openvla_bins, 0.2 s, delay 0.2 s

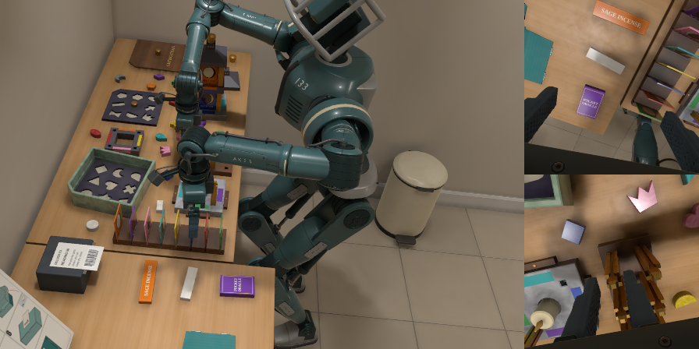R -233 -103 1727, -12 73 67, 3 -67 74, 26. L -163 90 1313, -12 73 67, -15 -68 72, 110. Base. Camera 1223, 12 -73 -67

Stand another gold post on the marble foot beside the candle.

127 134 135 127 127 129 60 128 128 128 128 128 128 255 128 128 128
